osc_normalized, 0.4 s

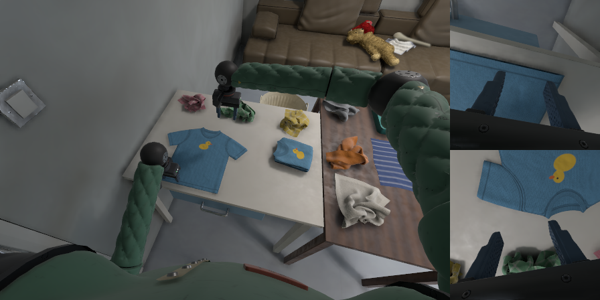R 781 64 939, 0 -1 -100, 12 99 -1, 61. L 518 279 809, 13 -2 -99, 14 99 0, 52. Base. Head 6 53. Camera 136 8 1561, 59 6 -81, 10 -100 0

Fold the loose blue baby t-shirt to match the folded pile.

[0.121, 0.439, -0.221, -0.001, 0.002, -0.020, -0.02, 0.046, 0.021, -0.002, 0.000, -0.008, -0.009, 0.05, 0.000, 0.000, 0.000, 0.000, 0.000]
